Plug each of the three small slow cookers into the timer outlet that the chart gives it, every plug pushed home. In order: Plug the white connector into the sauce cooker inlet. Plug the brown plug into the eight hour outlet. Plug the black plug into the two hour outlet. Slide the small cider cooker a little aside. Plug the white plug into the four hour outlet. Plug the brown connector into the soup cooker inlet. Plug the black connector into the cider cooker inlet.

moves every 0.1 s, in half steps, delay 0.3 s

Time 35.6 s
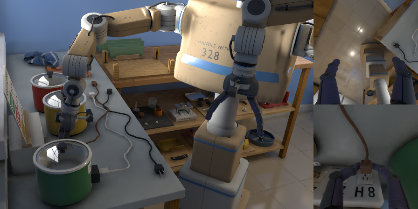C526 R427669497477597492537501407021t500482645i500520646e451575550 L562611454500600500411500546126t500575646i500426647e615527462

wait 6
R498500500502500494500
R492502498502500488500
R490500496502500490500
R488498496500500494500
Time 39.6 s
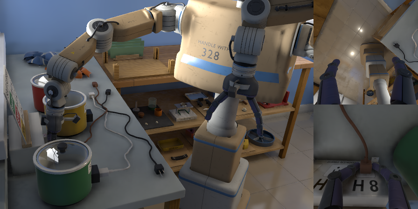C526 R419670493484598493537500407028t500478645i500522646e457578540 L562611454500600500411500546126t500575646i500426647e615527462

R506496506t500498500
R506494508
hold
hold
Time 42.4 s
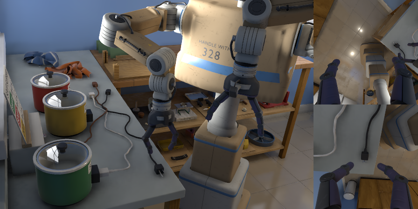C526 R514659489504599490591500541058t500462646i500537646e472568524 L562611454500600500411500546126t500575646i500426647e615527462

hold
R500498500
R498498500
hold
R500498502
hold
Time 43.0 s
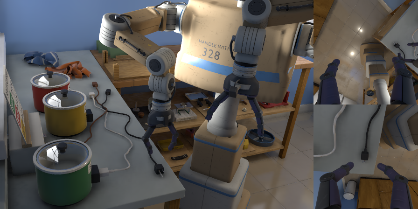C526 R514659488505599490591500541058t500462646i500537646e471569524 L562611454500600500411500546126t500575646i500426647e615527462

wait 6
R502520498498504500500t500505500i500495500
R502544496498506500500
R502560496500506500500
R500564498500506500500t500504500i500495500e514540494
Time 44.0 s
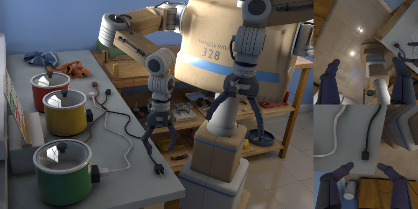C526 R514660488505599489591500541058t500462646i500537646e471570524 L562611454500600500411500546126t500575646i500426647e615527462

R500558500t500504500i500496500
R500548502t500504500i500495500
R502526502498500500500t500504500i500496500
R502508502t500504500i500496500
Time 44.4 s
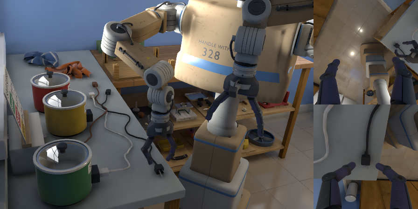C526 R514673487504599490593500536047t500468646i500531646e474578523 L562611453500600500411500546126t500575646i500426647e615527462

Rt500504500i500496500
Rt500504500i500496500
Rt500504500i500496500
Rt500504500i500496500
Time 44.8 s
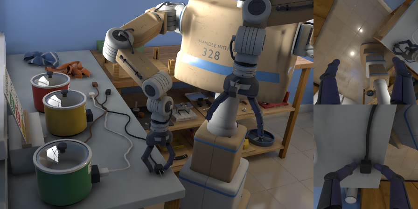C526 R514678487504599489593500536038t500472646i500527646e474581523 L562611454500600500411500546126t500575646i500426647e615527462

Rt500504500i500496500
Rt500504500i500496500
Rt500501500i500499500
Rt500510497i500484495
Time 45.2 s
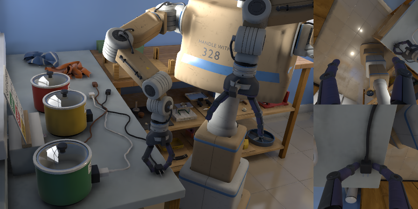C526 R514678487504599489593500536027t500478646i500522646e474581523 L562611454500600500411500546126t500575646i500426647e615527462

Rt500521491i500469485
Rt500529485i500458475
Ri500460476
Rt500529485i500459476
hold
R500492502
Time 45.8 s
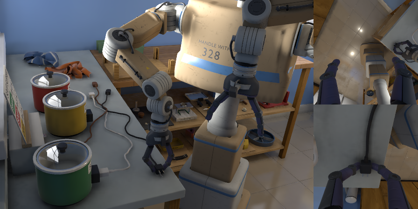C526 R514678487504599489593500536021t500481645i500519646e474581523 L562611454500600500411500546126t500575646i500426647e615527462

R496470504500508500500
R484446508500516500500
R458438516502530500500
R430440523502542500500
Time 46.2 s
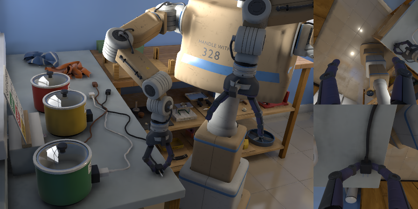C526 R514677487504599489593500536021t500481645i500519646e473579524 L562611454500600500411500546126t500575646i500426647e615527462

R408452529504548500500
R398470533504550500500
R396482533504550500500e452482558
R394488533504548500500
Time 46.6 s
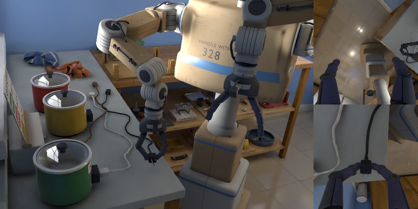C526 R502665491502599488599500512021t500481645i500519646e463572532 L562611454500600500411500546126t500575646i500426647e615527462

R392490533504548502500
R394492533504548500500
R392494533504550500500
R394496533502548500500
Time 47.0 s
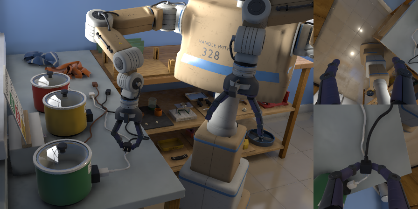C526 R480662497498600491597499477021t500481645i500519646e453569545 L562611454500600500411500546126t500575646i500426647e615527462

R396496531502548500500
R394498531502550500500
R394500531502550500500e492500516
R394504531502548500500e496500504
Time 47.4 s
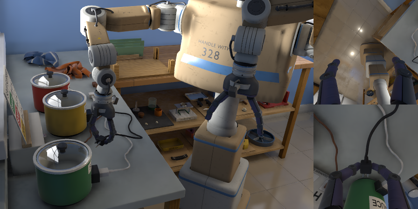C526 R457661504497600494583500444021t500481645i500519646e448570556 L562611454500600500411500546126t500575646i500426647e615527462

R398510529502546500500
R404518529502546500500
R432528523500534500500
R460528514500522502500
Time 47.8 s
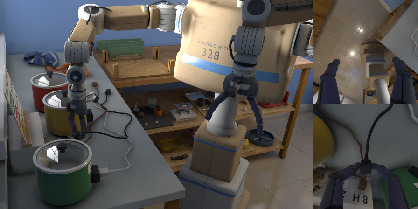C526 R434663510497600497558500418021t500481645i500519646e447570559 L562611454500600500411500546126t500575646i500426647e615527462

R484518508
hold
hold
hold
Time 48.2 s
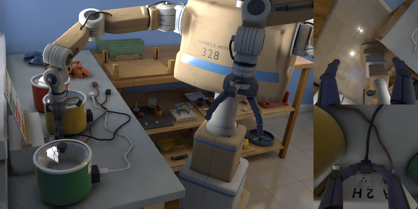C526 R420669514497600499538500407021t500481645i500519646e448575556 L562611454500600500411500546126t500575646i500426647e615527462

hold
hold
R506496500
hold
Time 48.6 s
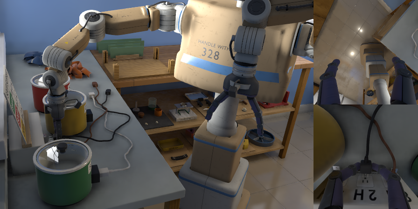C526 R420669514496600499538500407021t500481645i500519646e448575556 L562611454500600500411500546126t500575646i500426647e615527462

R506496502
hold
hold
hold
hold
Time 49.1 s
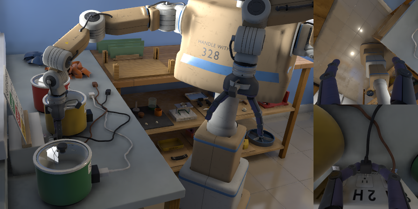C526 R420669514496600499538500408021t500481645i500519646e448575557 L562611454500600500411500546126t500575646i500426647e615527462

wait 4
R496500500498500502500
R490502498498500504500
R488502496498500504500
R490498496
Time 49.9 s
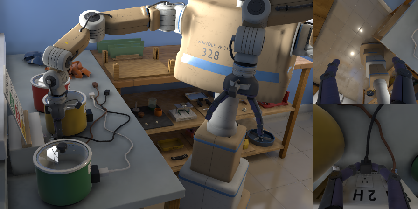C526 R419670514496600498538500407021t500481645i500519646e448575556 L562611454500600500411500546126t500575646i500426647e615527462

R490496498500500502500
R492496498
R492496498
R494496496
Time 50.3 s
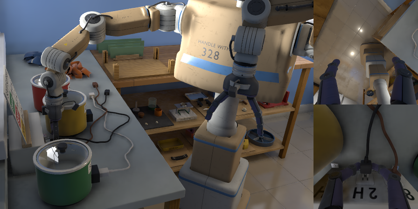C526 R416670513494600498538500407021t500481645i500519646e449576554 L562611454500600500411500546126t500575646i500426647e615527462

R496496498
hold
R502496502
hold
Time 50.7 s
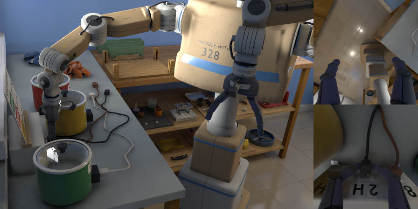C526 R414670512494600498538500407021t500481645i500519646e451576551 L562611454500600500411500546126t500575646i500426647e615527462

hold
R498496500
R494496498
R492496498
R490496498
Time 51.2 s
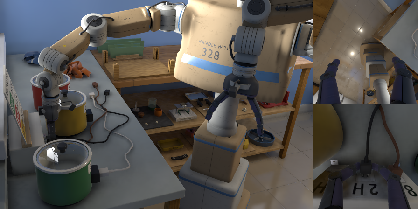C526 R414670512494600498538500407021t500481645i500519646e451577551 L562611454500600500411500546126t500575646i500426647e615527462

R488496496
R488496496
R486496496
R482496494
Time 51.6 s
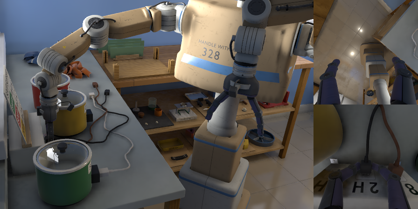C526 R413670512495600498538500408021t500482645i500519646e453578547 L562611454500600500411500546126t500575646i500426647e615527462

hold
R490494496
hold
hold
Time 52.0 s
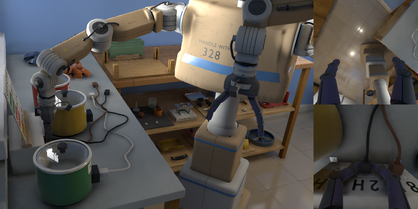C526 R411670511495600499538500407021t500481645i500519646e457581542 L562611454500600500411500546126t500575646i500426647e615527462

R498498504498502502500t500521491i500469485
R506496504t500506498i500490497
R506496504498500502500t500499500i500501500
Rt500497500i500503500
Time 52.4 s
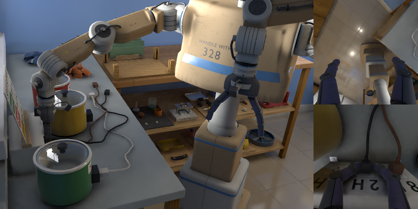C526 R411670511495600499538501407021t500481645i500519646e456581542 L562611454500600500411500546126t500575646i500426647e615527462

Rt500495500i500506500
Rt500492500i500507500
Rt500494501
hold
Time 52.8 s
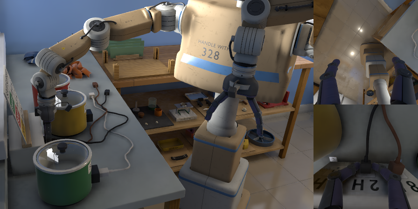C526 R411671511494600498538500407027t500478645i500522646e454579546 L562611454500600500411500546126t500575646i500426647e615527462

R508494506
R508492506
hold
hold
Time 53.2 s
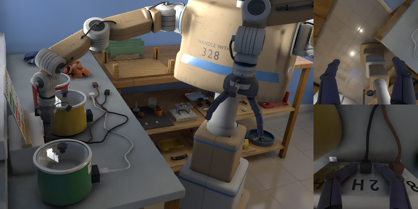C526 R411670511494600498538500407040t500472646i500528646e453579547 L562611454500600500411500546126t500575646i500426647e615527462

hold
R510476504t500491500i500509501
R512456506
R512438508i500508500
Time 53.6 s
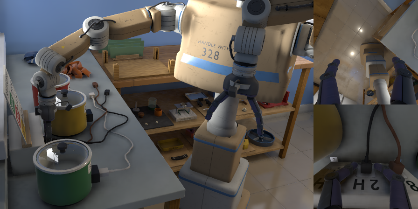C526 R411670511494600497537500407040t500472646i500528646e453578547 L562611454500600500411500546126t500575646i500426647e615527462

R514426508
R516410506
R518398506e494434516
R520390506e500422514
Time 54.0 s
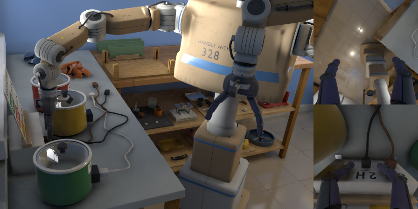C526 R413659512494600497538500407057t500463646i500537647e449571554 L562611454500600500411500546126t500575646i500426647e615527462

R520394508502500500500e508420506
R514416508e512440496
R510438504e512458490
R506466502
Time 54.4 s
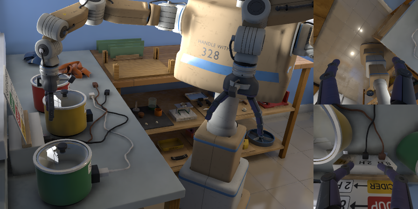C526 R416638513493600497538500407058t500463646i500537646e448556559 L562611454500600500411500546126t500575646i500426647e615527462

hold
hold
hold
hold
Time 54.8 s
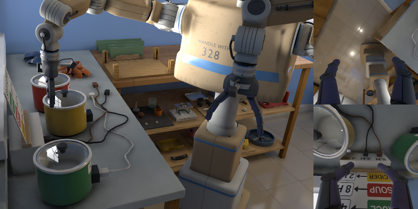C526 R416630513494600498538500407058t500463646i500537646e449550559 L562611454500600500411500546126t500575646i500426647e615527462

hold
R504498500
R502498500
hold
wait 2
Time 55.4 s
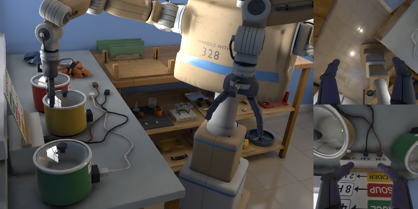C526 R416630513494600498538500407058t500463646i500537646e449550559 L562611454500600500411500546126t500575646i500426647e615527462

B500499498
B499497490
B498494478
B496490466
B494487455
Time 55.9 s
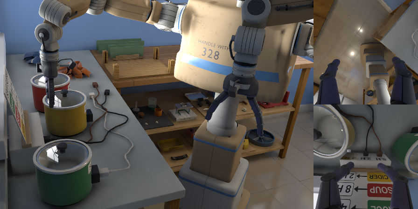C526 R416630514494600498537500407058t500463646i500537646e449550561 L561611454500600500411500546126t500575646i500426647e614527462

B493484445
B492482436
B491480429
B490479424
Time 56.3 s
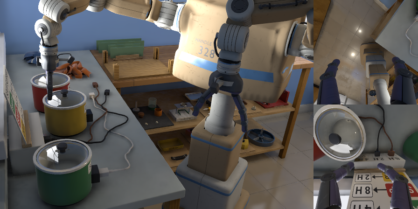C526 R409630536493600499527500404058t500463646i500537646e447550582 L547611460500600500417500556126t500575646i500426647e599527463

B490477421
B490477420
B489476417
B489478421
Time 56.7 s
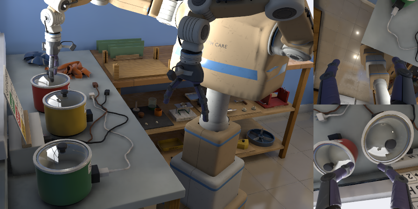C526 R404630579493600500506500400058t500463646i500537646e451550617 L523611477501600500430500572126t500575646i500426647e573527469

B490479425
B491480430
B492482438
R504498498 B494485447
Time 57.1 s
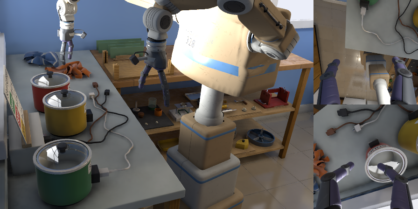C526 R408630629494600501483500401058t500463646i500537646e463550654 L501611501501600500449500586126t500575646i500426647e548527482

B495488458
B496491468
B498494480
B500497491
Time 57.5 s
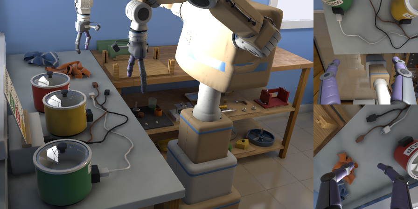C526 R419630663494600502466500406058t500463646i500537646e476550677 L488611522500600500464500593126t500575646i500426647e533527493

B501497492
B502495484
B503492472
B504489460
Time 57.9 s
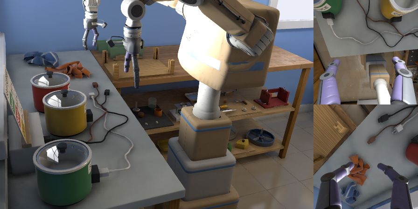C526 R423630673494600503462500408058t500463646i500537646e479550683 L485611529500600500469500595126t500575646i500426647e528527497

B506486449
B507482440
B507480433
B508478426
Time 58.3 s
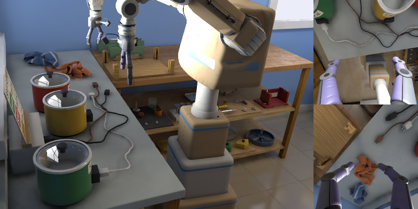C526 R430630690494600504453500412058t500463646i500537646e488550696 L478611540500600500479500598126t500575646i500426647e516527507

B508477421
B508477419
B508477420
B508477421
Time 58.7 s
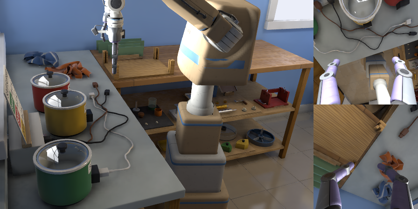C526 R448630723495600505436500423058t500463646i500537646e508550719 L465611567500600500499500600126t500575646i500426647e495527527

B508478426
B508479429
B507481437
B506483444
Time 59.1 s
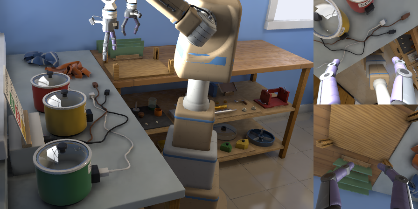C526 R473630753496600505422500438058t500463646i500537646e527550734 L458611596500600500519500598126t500575646i500426647e481527547

B504487456
B504490466
B503494477
hold
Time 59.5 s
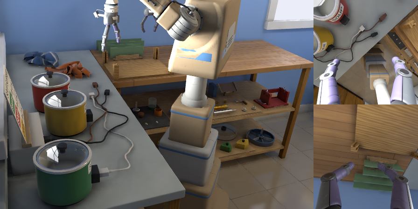C526 R504631777497600506411500455058t500463646i500537646e555550748 L457611627500600499538500592126t500575646i500426647e469527575

hold
hold
hold
hold
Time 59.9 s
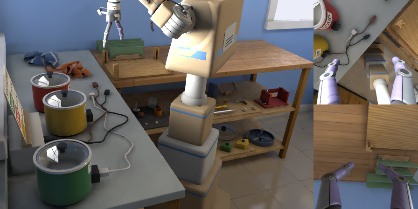C526 R513630781498600506408500460058t500463646i500537646e560550749 L458611634500600500544500590126t500575646i500426647e467527581

hold
hold
hold
L500486490500482500500t500496500i500505500
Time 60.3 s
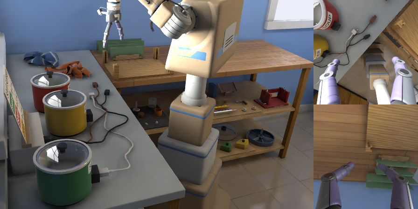C526 R513630781498600506408500460058t500463646i500537646e560550749 L458611634500600500543500590126t500575646i500426647e468527581

L500472484500462500500t500488500i500512500e506486490
L500466476502442502500t500488500i500512500e508478482
L500468470500428502500t500490500i500511500e510478478
L498478468500418502500t500493500i500511500e504486478
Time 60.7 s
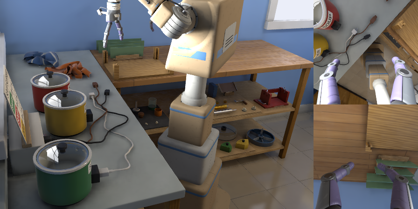C526 R513630781498600506408500460058t500463646i500537646e560550749 L457609633500600500535500594126t500572646i500429647e468525579

L498494466500414500500t500495500i500511500e496498480
L498512466500414500500t500495500i500511500e490504480
L496528466500414500500t500494500i500504500e484514484
L496540468500414500500t500493500i500504500
